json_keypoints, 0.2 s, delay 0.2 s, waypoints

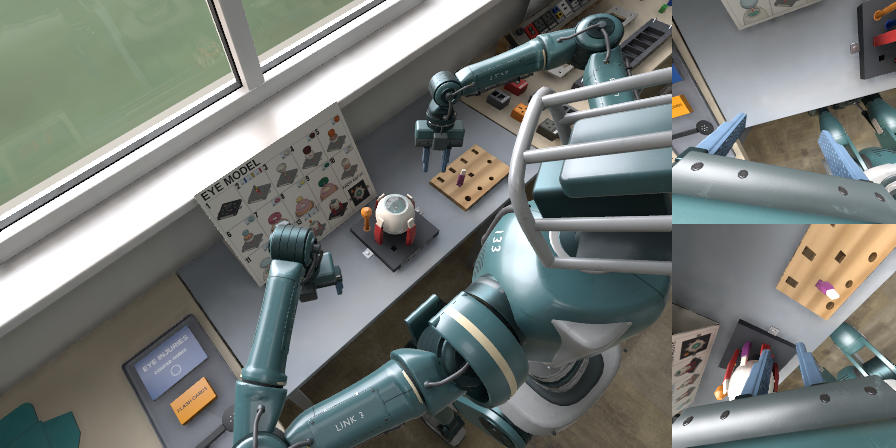R 410 -143 144, -19 19 -96, -70 -72 -1, 34. L 319 316 213, 0 0 -100, -48 -88 0, 100. Base. Camera 15 417 970, 45 -27 -85, -63 -77 -9
{"right": {"points": [432.6, -166.0, 259.5, 429.0, -124.0, 144.0, 391.4, -162.5, 143.6]}, "left": {"points": [318.8, 316.3, 333.3, 290.7, 263.2, 213.3, 347.9, 368.8, 213.3]}, "base": [0.0, 0.0, 0.000]}

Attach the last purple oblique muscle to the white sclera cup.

{"right": {"points": [409.1, -249.4, 249.5, 405.3, -208.1, 133.7, 367.4, -246.3, 133.9]}, "left": {"points": [318.9, 315.7, 332.5, 289.8, 263.7, 212.2, 347.7, 369.0, 212.7]}, "base": [0.5, -0.2, 0.001]}
